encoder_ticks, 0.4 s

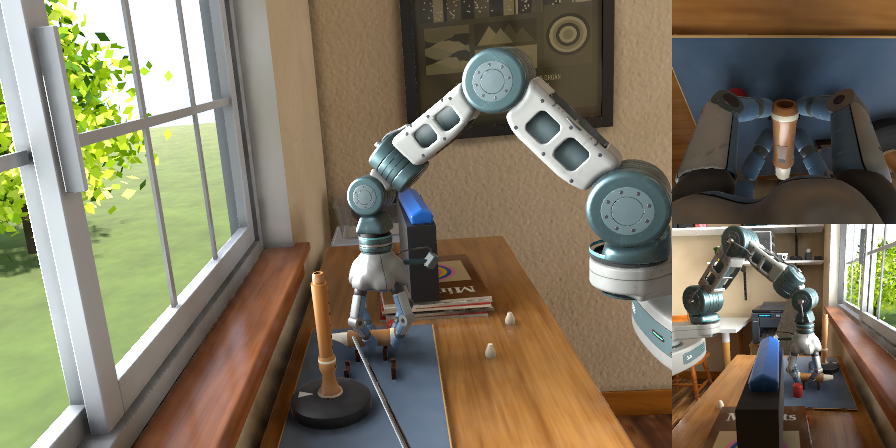R joints -24 44 36 99 -5 46 -63, 597 -53 49, -1 6 -100, 69 72 4, 38, tips 0 -29 156, 32 0 157, 0 29 157, -28 0 156. Torso joints 577. Base. Camera 524 1025 536, 13 -96 -24, -99 -11 -9
1780,2548,2460,3179,1993,2571,1330,38,0,-29,156,32,0,157,0,29,157,-28,0,156,577,0,0,2048

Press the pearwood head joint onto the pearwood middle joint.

1745,2572,2330,3180,1983,2635,1370,23,0,1,140,-13,0,127,2,-15,126,13,0,127,577,0,0,2048
